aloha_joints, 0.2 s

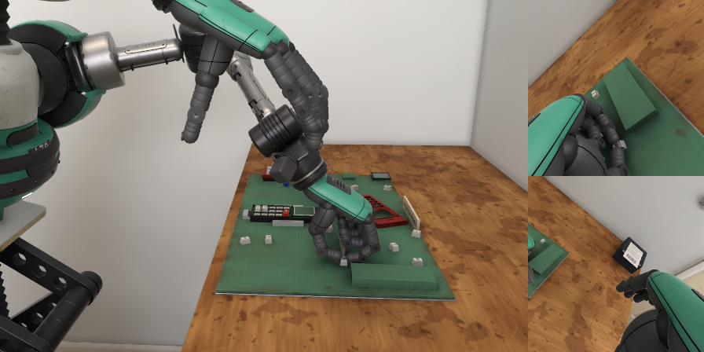R joints 6 121 34 119 102 -66 46, 496 -249 255, 0 0 -100, 100 0 0, 96, tips 15 -12 123, 21 106 124, 4 106 125, -13 107 122, -28 104 102. L joints 117 14 -114 87 65 -59 82, 614 -34 7, 0 0 -100, -100 7 0, 0, tips 18 -35 106, 19 -55 107, 7 -44 72, -10 -41 63, -21 -39 57. Torso joints 149. Base. Camera 540 -726 365, -6 95 -31, 100 7 0
[2.050, 0.242, -1.994, 1.520, 1.133, -1.027, 1.427, 0.00, 0.018, -0.035, 0.106, 0.019, -0.055, 0.107, 0.007, -0.044, 0.072, -0.010, -0.041, 0.063, -0.021, -0.039, 0.057, 0.101, 2.114, 0.589, 2.069, 1.781, -1.154, 0.808, 1.00, 0.015, -0.012, 0.123, 0.021, 0.106, 0.124, 0.004, 0.106, 0.125, -0.013, 0.107, 0.122, -0.028, 0.104, 0.102, 0.149, 0.000, 0.000, 0.000]

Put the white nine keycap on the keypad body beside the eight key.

[2.073, 0.256, -1.985, 1.538, 1.153, -1.040, 1.417, 0.00, 0.018, -0.037, 0.105, 0.019, -0.053, 0.106, 0.007, -0.044, 0.069, -0.010, -0.041, 0.061, -0.020, -0.039, 0.055, 0.100, 2.114, 0.588, 2.070, 1.780, -1.153, 0.809, 1.00, 0.015, -0.012, 0.123, 0.021, 0.106, 0.124, 0.004, 0.106, 0.125, -0.013, 0.107, 0.122, -0.028, 0.104, 0.102, 0.149, 0.000, 0.000, 0.000]
